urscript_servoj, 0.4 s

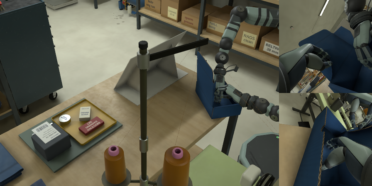R joints 97 26 62 90 27 -8 -89, 523 -23 834, 1 2 -100, 38 92 2, 75, tips 12 -5 104, 18 83 105, 3 82 105, -10 83 102. L joints 91 47 49 101 -41 7 -97, 581 84 941, 57 -56 -60, -42 42 -80, 7, tips 13 -30 104, 18 -51 106, 3 -48 105, -10 -48 102. Torso joints 696. Base. Camera 1115 1118 1808, -12 -78 -61, -99 16 -1
servoj([1.7004, 0.4577, 1.0855, 1.5675, 0.4695, -0.1353, -1.5569]) # right
rq_move(18) # right
set_thumb([0.012, -0.005, 0.104]) # right
set_index([0.018, 0.083, 0.105]) # right
set_middle([0.003, 0.082, 0.105]) # right
set_ring([-0.010, 0.083, 0.102]) # right
servoj([1.5811, 0.8171, 0.8603, 1.7557, -0.7096, 0.1183, -1.6881]) # left
rq_move(233) # left
set_thumb([0.013, -0.030, 0.104]) # left
set_index([0.018, -0.051, 0.106]) # left
set_middle([0.003, -0.048, 0.105]) # left
set_ring([-0.010, -0.048, 0.102]) # left
set_torso([0.696])
set_base([0.000, 0.000, 0.0000])

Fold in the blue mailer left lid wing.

servoj([1.6671, 0.4388, 1.0695, 1.5344, 0.4644, -0.1408, -1.5683]) # right
rq_move(52) # right
set_thumb([0.012, 0.006, 0.105]) # right
set_middle([0.002, 0.097, 0.104]) # right
servoj([1.6239, 0.8464, 0.8391, 1.7920, -0.6644, 0.1261, -1.6815]) # left
rq_move(232) # left
set_thumb([0.012, -0.029, 0.105]) # left
set_index([0.018, -0.049, 0.106]) # left
set_middle([0.003, -0.050, 0.105]) # left
set_ring([-0.010, -0.050, 0.102]) # left
set_torso([0.695])
set_base([0.000, 0.000, 0.0004])
